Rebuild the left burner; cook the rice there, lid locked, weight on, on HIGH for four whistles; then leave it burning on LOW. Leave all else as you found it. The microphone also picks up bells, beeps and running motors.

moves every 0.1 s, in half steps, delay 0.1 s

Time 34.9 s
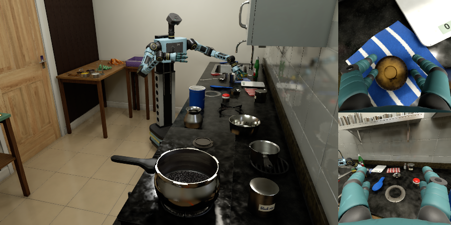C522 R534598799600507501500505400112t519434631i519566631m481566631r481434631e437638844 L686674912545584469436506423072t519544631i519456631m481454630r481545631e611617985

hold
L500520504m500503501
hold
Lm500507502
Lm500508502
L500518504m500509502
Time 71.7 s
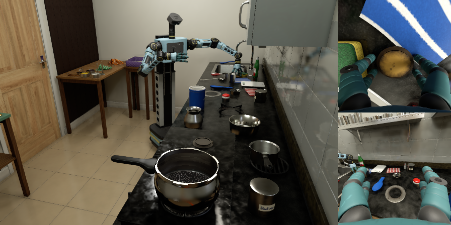C522 R535598799600507501500505400112t519434631i519566631m481566631r481434631e436638845 L684677944500600500421500438078t519547631i519453631m481453631r481549631e622592977

Lt500495500i500505500m500505500r500496500
Lt500495500i500505500m500505500r500496500
Lt500501500i500501500m500501500r500495500
L499502503t500501500m500499500
Lr500495500
Lt500499500i500501500m500501500r500499500
Lt500491500i500513500m500514500r500487500
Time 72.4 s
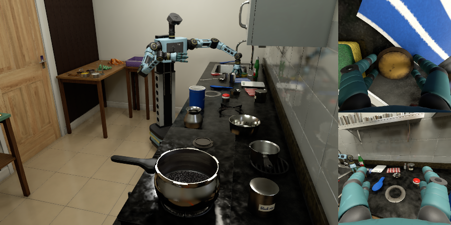C522 R534598799600507501500505400112t519434631i519566631m481566631r481434631e436638845 L684678944500600500421500438073t519545631i519456631m481455631r481546631e622592977

L499498503t500482499i500525497m500526497r500475498
L499494503t500477497i500534494m500534494r500466495
L498486501
L498478501
L498474501r500469495
L496474500
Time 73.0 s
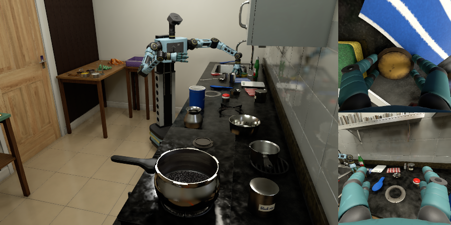C522 R535598799600507501500505400112t519434631i519566631m481566631r481434631e436638845 L685677944500600500421500438067t519542631i519458631m481457631r481542631e622592978

L498478501
L498486501
hold
hold
hold
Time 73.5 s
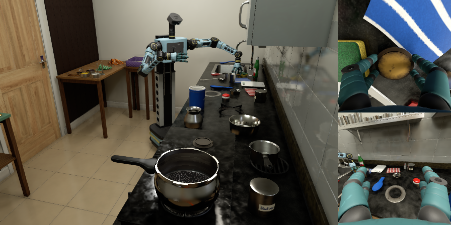C522 R535598799600507501500505400112t519434631i519566631m481566631r481434631e436638845 L684673944500600500421500438067t519542631i519458631m481457631r481542631e621590978

hold
hold
L496496500
L496494500
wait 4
R503506505503498501500t500512500i500488500m500488500r500512500 L494486501499500498500
R511512508504494500500t500509503i500487504m500487504r500513504 L492472502496500497500
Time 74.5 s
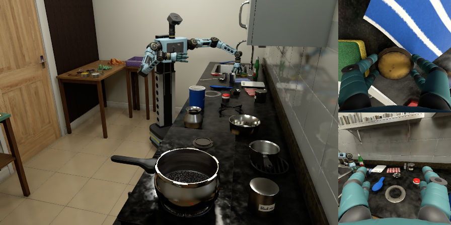C522 R535598799600507501500505400112t519434631i519566631m481566631r481434631e436638845 L684673944500600500421500438067t519542631i519458631m481457631r481542631e621590979

R524524515512488501500t500502500i500497500m500497500r500503500 L487446505493500495500
R534536521516484501500t500502499i500499499m500499499r500501499 L483426507489500492500
R544546527519482501500t500500498i500501498m500501498r500499498 L479410507488500490500
R549550528522480502500t500502499i500499499m500499499r500501499 L475402509486500491500
R552550529522478502500t500503499i500497499m500497499r500503499 L475398509486500491500
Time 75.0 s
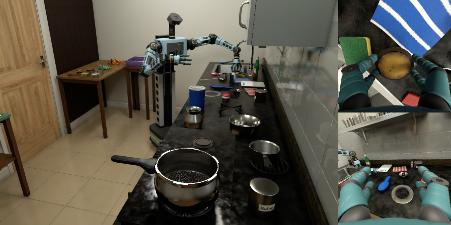C522 R542605803599507511510514401098t519443631i519557632m481557632r481443632e440639845 L682661945505600495421501438067t519542631i519458631m481457631r481542631e617582984

R553550531522478502500t500510502i500486502m500486502r500514502 L474398507486500491500
R553552531522478502500t500524501i500464500m500464500r500536500 L471404497486500494500
R552552529522478504500t500499499i500501499m500501499r500499499 L464414487486498499500
R552552529522478504500 L451434463488498511500
R552552529522478504500t500487499 L440454437489498522500
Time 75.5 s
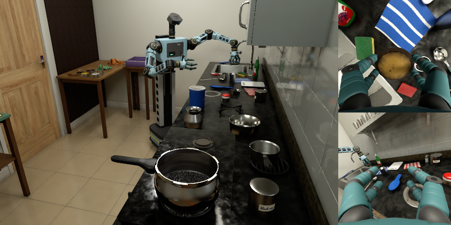C522 R553615809596506528525530408070t519454632i519541633m481541633r481459633e449641845 L676641944510598485422498438067t519542631i519458631m481457631r481542631e608571992

R552552529522478502500 L428474416488498533500
R553552528522480502500t500499500 L424484402489496540500
R551550527520480503500 L418490396488496542500
R546546528520482503500 L414490394489496544500
R537536523515484503500 L414492394489496544500
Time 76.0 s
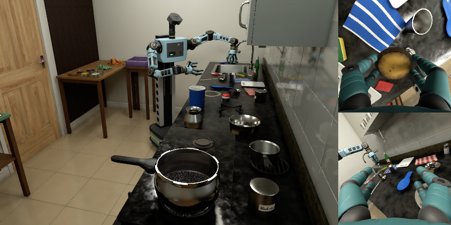C522 R565626816590502543538545419091t519446631i519553631m481553631r481447631e461642845 L661637926487597477426475437067t519542631i519458631m481457631r481542631e611573990

R525526518510488502500 L414492394489496544500
R513514511 L414492394488496542500
R503506505503498501500 L413492395488498542500
L413492395488498542500
L414492396489496544500
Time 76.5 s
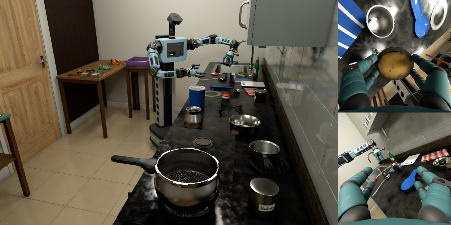C522 R569631819587500549543550425091t519446631i519554631m481554631r481446631e467641845 L644635904460586470439450438067t519542631i519458631m481457631r481542631e618582982

L414492394488496545500
L415494395488496545500
L415494395488496542500
L415494395488496542500
L414494394488496542500e511558431
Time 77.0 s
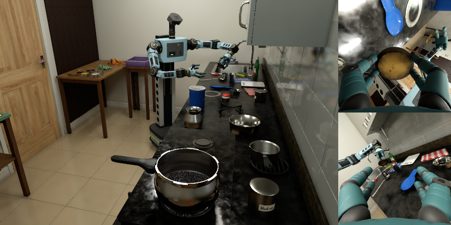C522 R569631819587500549542550425091t519446631i519554631m481554631r481446631e467641845 L628634884438570463458431441067t519542631i519458631m481457631r481542631e624595971

L414494394488496542500e507556428
L413494395488496542500
L413494395488496542500t499480498i501532494m501532494r501470494
L413496395489494544500i501532494m501532494r501470494
L413496395489494544500i501532494m501532494r501470494
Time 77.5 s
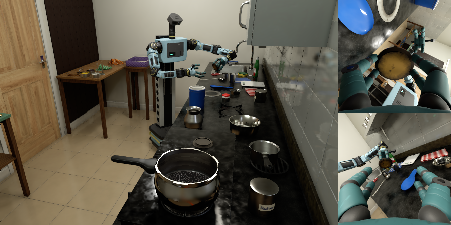C522 R569631819587500549542550425091t519446631i519554631m481554631r481446631e467641845 L609632859420542457484417447067t519542631i519458631m481457631r481542631e626607956

L413496395489494544500i501532494m501532495r501470495
L413496395488496542500i501532494m501532495r501470495
L416496397489496540500i501532494m501532495r501470495
L420496404490496537500i501532494m501533494r501470495
L434496422494494531500i501532494m501533494r501470495
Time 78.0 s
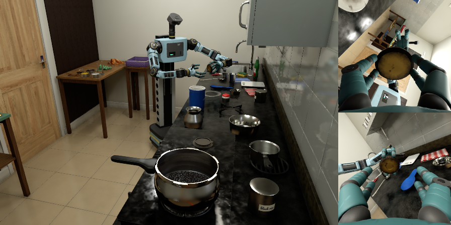C522 R569631819587500549542550425091t519446631i519554631m481554631r481446631e467641845 L592631837413513453512412453067t519542631i519458631m481457631r481542631e621620939

L450496445494496523500i501532494m501533494r501470495e461538448
L470498468i501532494m501533494r501470495
Li501532494m501533494r501470495
Li501532494m501533494r501470495
L498498501i501532494m501532494r501470495
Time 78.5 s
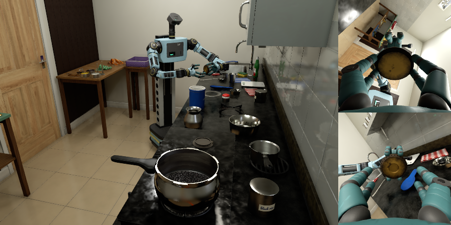C522 R569631819587500549542550425091t519446631i519554631m481554631r481446631e467641845 L584631827413500451524413456067t519542631i519458631m481457631r481542631e614627929

Li501532494m501532494r501470495
Li501532494m501533494r501470495
Li501532494m501533494r501470495
Li501532494m501533494r501470495
R496496502 Li501532494m501532494r501470495
Li501532494m501532494r502470495
Li502532494m502533494r502470495
Li502532494m502533494r502470495
Li502532494m502533494r502470495
Li502532494m502532494r502470495
Li502532494m502532494r502470495
R506498508 Li502532494m502533494r502470495
R520498517 Li502532494m502533494r502470495
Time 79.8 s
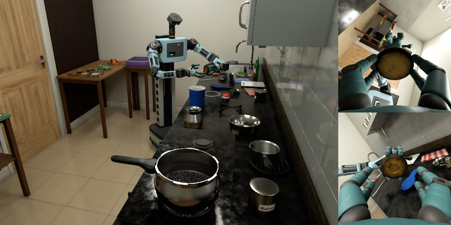C522 R569631819587500549542550425091t519446631i519554631m481554631r481446631e467641845 L584631827413500451524413456067t519542631i519458631m481457631r481542631e614627929

R534498525 Li502532494m502533494r502470495
R543498529 Li502532494m502532494r502470494
R543498529 Li502532494m502532494r502470494
R538498525 Li502532494m502533494r502470495
R532498522t500505500i500494500m500494500r500506500 Li502532494m502533494r502470495
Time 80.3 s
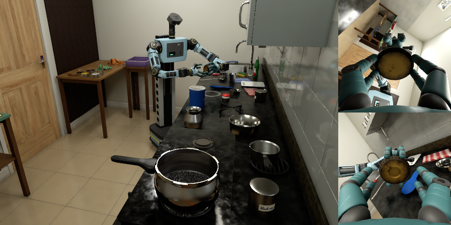C522 R575631822587500549543550425091t519446631i519554631m481554631r481446631e470641846 L584631827413500451524413456067t519542631i519458631m481457631r481542631e614627929

R525498516 Li502532494m502533494r502470495
R516498514t500505500 Li502532494m502532494r502470494
Rt500505500i500494500m500494500r500506500 Li502532494m502532494r502470494
Rt500505500i500494500m500494500r500506500 Li502532494m502533494r502470495
Rt500505500i500494500m500494500r500506500 Li502532494m502533494r502470495
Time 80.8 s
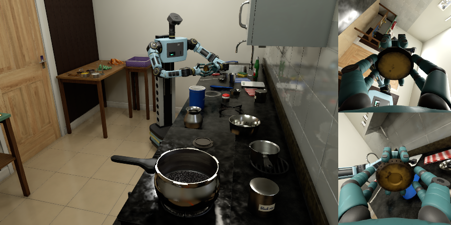C522 R581631826587500549542550425079t519452631i519547631m481547631r481453631e474641847 L584631827413500451524413456067t519542631i519458631m481457631r481542631e614627929

Rt500505500i500499500m500499500r500506500 Li502532494m502532494r502470494
Rt500501500r500501500 Li502532494m502532494r502470494
Rt500507500i500487500m500487500r500512500 Li502532494m502532494r502470494
Rt500515499i500473498m500474498r500523498 Li502532494m502533494r502470495
Rt500521497i500465494m500465494r500533494 Li502532494m502532494r502470495
Rt500520497i500470494 Lt499482498i502532494m502533494r502470495
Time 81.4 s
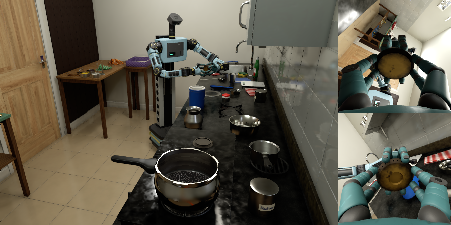C522 R581630826587500549542550425060t519461631i519537631m481538631r481461631e474641847 L584631827413501451524413456062t519538631i519460631m481458631r481541631e614627929

Rt500523495i500473491m500472491r500531490 Li502523495m502525495r502476496
Rt500520495i500477492m500481493r500525491 Lt500500501i502518498m502510499r502479498
Rt500519495m500485495r500525490 Lt501512504i501501504m501495504r501497503
Rt500513497i500488496m500485495r500525490 Lt501531503i500473505m500477504r500521503
Rt500511497i500493498m500484493r500521491 Lt501533500i500458502m500466500r500534500
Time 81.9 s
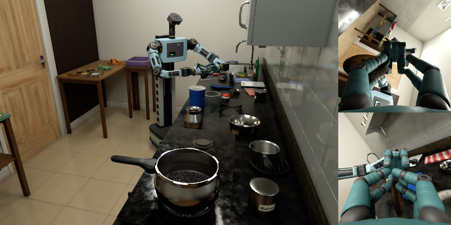C522 R581630826587500549542551425000t518489626i519501622m481507625r481491626e474641847 L584631827413500451524413457046t518536633i519473632m481468632r481533632e614627929

Rt500509498i500492498m500486494r500514494 Li500467498m500470498
Rt500510497i500490496m500485493r500515493 Lt500512498i500479497m500480497r500519497
Lt500505499
Rt500510496r500516492
R496498500t500509496m500486492r500515492 L499500503
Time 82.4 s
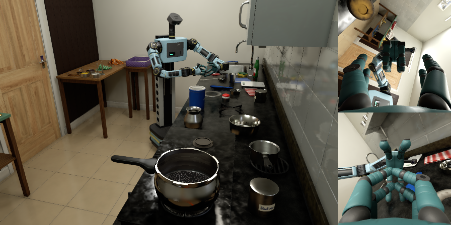C522 R581631826587500549542550425000t518491628i519502624m481505626r481494626e474641847 L584630827413500451524413456112t519566631i519434632m481435632r481565631e614627929

R486498494t500500499i500500499m500496497r500504497 L512500510
R469498485t500482503i500521505m500518503r500483503 L527500517
R442500472t500471504i500536507m500533505r500467505 L549498528499500498500
R420498461498502501500t500474503i500534505m500531504r500468504 L564500536499500494500
R409498460495506507500i500521502m500520502r500479502e442506492 L560500532501500486500
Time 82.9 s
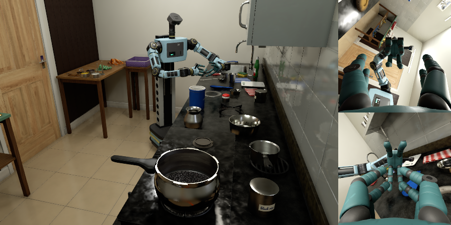C522 R576631823587500549542550424038t518470631i519524630m481525631r481475631e471641846 L589631830413501451524413457112t519566631i519433631m481434631r481566631e615627930

R412496465492510515500r500492500 L547504520500498475500
R421496479490514523500t500499500i500503500m500503500 L528504506502498465500
R431494489486518530500 L516508496501498459500
R437494497486520533500t500501500 L506508490502500456500
R440492498484522533500i500499500m500499500 L505508488502500456500
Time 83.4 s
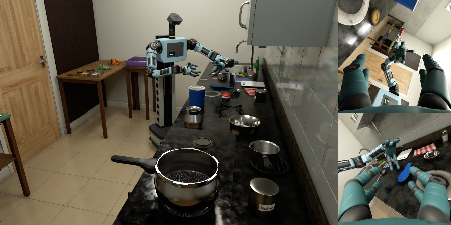C522 R559630817590516540527550418060t518462631i519538631m481538631r481462631e456642845 L598632833416519450506410456112t519566631i519433631m481434631r481566631e619622933

R441492500484522533500 L504508486501498454500
R441492500484522533500r500501500 L504506486501498454500
R443494499484522533500 L502508487501498454500
R443494499484524533500 L502508487501498454500
R443494499483524536500 L503510489501498454500
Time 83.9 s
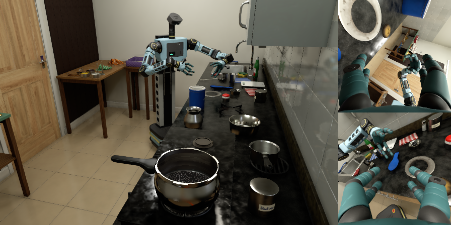C522 R547630816588542521501543410059t518462631i519538631m481538631r481462631e440637842 L599635829426545450477414455112t519566631i519433631m481434631r481566631e621616932

R444494500483522536500 L505508488501498454500
R444494500485522535500 L502508487501498454500
R444494500485522535500 L502510487502498456500e507470487
R443496499485522535500 L502510487502498456500
R443496499485522535500 L502510487501498454500
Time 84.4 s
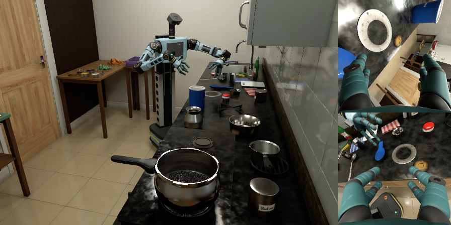C522 R535629815576565501476529407059t518462631i519537631m481538631r481463631e429628839 L601638826446567450452426454112t519566631i519433631m481434631r481566631e622611930

R445496499485522535500 L502510487501498454500
R445494499485522535500 L502510487501498454500
R447494498484522533500 L503510489501498454500
R449494498483522532500 L501510488501498454500
R459496499486518525500 L501510488501498454500
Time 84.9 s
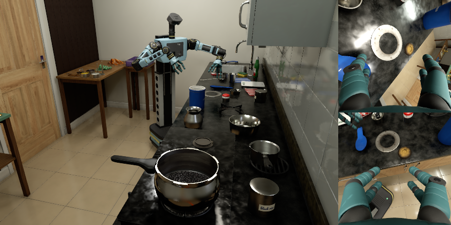C522 R523629814557580481456510411059t518462631i519537631m481538631r481463631e425620837 L602641823471581450431446452112t519566631i519433631m481434631r481566631e623606927

R469498501492512520500 L502510487501498454500
R483500502497506511500 L502512487502498456500
R492498502 L502510487502498456500
R496498502499502503500 L502512487501498454500
L502510487501498454500
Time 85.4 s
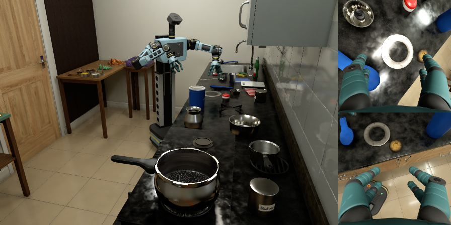C522 R518629813546585473450500414059t518462631i519537631m481538631r481463631e425617835 L603644820499587451418471451112t519566631i519433631m481434631r481566631e622604922

L502512490502498456500
R501500502 L502512490501498459500
L501508493500500466500
L502506495499500476500
L501502497500500487500
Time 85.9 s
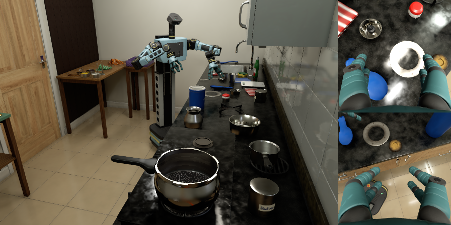C522 R518629813545585473449500414059t518462631i519537631m481538631r481463631e426617835 L605646818525584452414497450112t519566631i519433631m481434631r481566631e619603916

Le498490492
hold
R499498503
hold
hold
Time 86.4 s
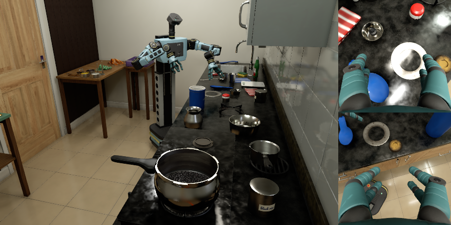C522 R518629813546585473449500414059t518462631i519537631m481538631r481463631e426618835 L605646817528583452414500450112t519566631i519433631m481434631r481566631e619602915

hold
hold
R502500504 L502500504
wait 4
R510506497500498500500t500512500i500488500m500488500r500512500 L501504502t500488500i500512500m500512500r500488500
R524516490499496498500 L502508499
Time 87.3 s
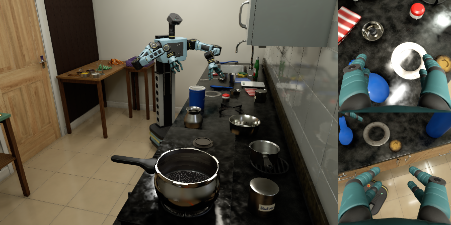C522 R519629813546585473449500414058t518463631i519537631m481537631r481463631e426618835 L605647818528583452414500450112t519566631i519434631m481434631r481566631e619602915

R548532475499492498500t500512500i500488500m500488500r500512500 L504518495t500490499i500510499m500510499r500489499
R567546464499490498500t500508500i500488500m500488500r500512500 L506524490t500490499i500509499m500509499r500490499
R583558456499488498500t500509498i500487497m500487497r500514497 L507530487t500489498i500510499m500510499r500489499
R590564452498486496500t500505500i500496500m500496500r500505500 L507532487t500488492i500511496m500511495r500488493
R594566450498486496500t500509497i500488496m500488496r500513496 L507534487t500485485i500512490m500512489r500486487
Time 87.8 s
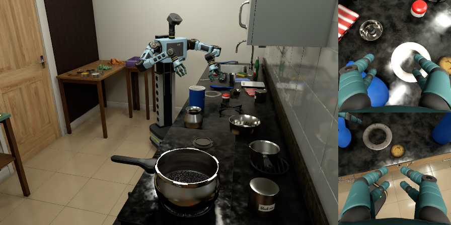C522 R530637807548585476455501411022t518480631i519518630m481518630r481482631e434622833 L606651816528583452414500450078t519545630i519452631m481452631r481547631e618603914

R593566449495486496500t500518493i500475489m500475488r500525488 L508534489t500485484i500517483m500518483r500483483
R595566448495486496500t500504499i500494499m500494499r500506498e586524500 L507534487t500493495i500513492m500512493r500490494
R595566448495486496500t500493503i500509504m500509504r500490504 L509534486t500493498i500517494m500516494r500485495
R595566450498486496500 L509534486t500498497i500504494m500504494r500497495
R594566450498488496500r500491503 L509536486m500501494
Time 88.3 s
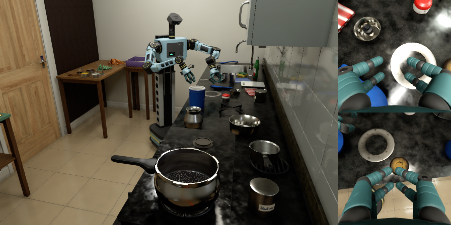C522 R549650797551583480463500407005t518488629i519509628m481510628r481491628e451627832 L608658813528583452414500450043t519530617i519471619m481471618r481529618e616606912

R591564450498488496500 L507534487t500501499i500496499m500497499r500503499
R584560453495488496500 L507534487t500491495i500511494m500511494r500488494
R568546462495490496500i500501500 L507532487t500500499i500499500m500499500r500501500
R548534475496494497500 L505530488t500497498i500506496m500506496r500494497
R527518486 L504522491t500505502i500495500m500494501r500506501
